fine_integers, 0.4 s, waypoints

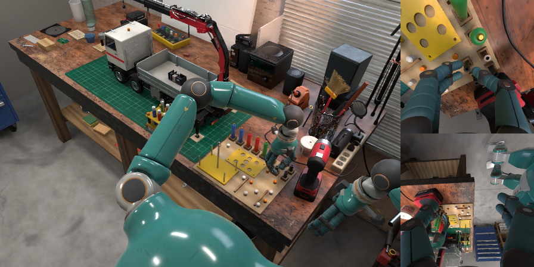R 361 -192 989, 4 33 -94, -99 12 0, 110, tips 0 -64 146, 12 63 147, -12 63 147. L 541 11 870, 0 1 -100, 75 -66 -1, 16, tips 0 17 145, 12 -16 147, -12 -16 147. Base. Camera -227 -184 1735, 60 41 -69, 57 -82 0
36063,-19160,98855,-18990,21504,3242,10979,0,-6382,14574,1152,6307,14680,-1151,6308,14680,54075,1099,86968,-28534,-12969,-43,1616,0,1718,14542,1151,-1608,14676,-1152,-1608,14676,0,0,0

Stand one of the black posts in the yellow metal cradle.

36056,-19148,98866,-18989,21504,3240,10991,0,-6405,14567,1151,6264,14717,-1152,6264,14717,54088,1048,86913,-28543,-12981,-53,677,0,1218,14542,1151,-1108,14676,-1151,-1108,14676,-5,-3,-1
